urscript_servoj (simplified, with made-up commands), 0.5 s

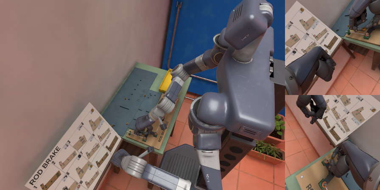R joints 3 39 -87 96 8 -71 65, 347 153 46, -3 12 -99, 87 49 3, 0, tips 17 35 106, 19 56 108, 7 45 63, -10 42 57, -22 42 51. L joints -66 -50 76 111 66 -60 -29, 361 339 66, -1 0 -100, -90 43 1, 0, tips 21 -44 80, 18 -47 124, 6 -44 74, -10 -40 66, -22 -39 60. Torso joints 658. Base. Camera 138 635 1005, 26 -59 -76, -92 -39 0
right: servoj([0.0476, 0.6766, -1.5215, 1.6698, 0.1361, -1.2449, 1.1332])
right: rq_move(254)
right: set_thumb([0.017, 0.035, 0.106])
right: set_index([0.019, 0.056, 0.108])
right: set_middle([0.007, 0.045, 0.063])
right: set_ring([-0.010, 0.042, 0.057])
right: set_little([-0.022, 0.042, 0.051])
left: servoj([-1.1492, -0.8785, 1.3332, 1.9315, 1.1451, -1.0529, -0.5134])
left: rq_move(255)
left: set_thumb([0.021, -0.044, 0.080])
left: set_index([0.018, -0.047, 0.124])
left: set_middle([0.006, -0.044, 0.074])
left: set_ring([-0.010, -0.040, 0.066])
left: set_little([-0.022, -0.039, 0.060])
set_torso([0.658])
set_base([0.000, 0.000, 0.0000])

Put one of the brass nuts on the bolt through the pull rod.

right: servoj([0.0395, 0.6684, -1.5291, 1.6764, 0.1212, -1.2624, 1.1464])
right: rq_move(255)
right: set_thumb([0.017, 0.037, 0.105])
right: set_index([0.019, 0.053, 0.107])
right: set_middle([0.007, 0.044, 0.067])
right: set_ring([-0.010, 0.041, 0.060])
right: set_little([-0.021, 0.040, 0.054])
left: set_index([0.018, -0.048, 0.125])
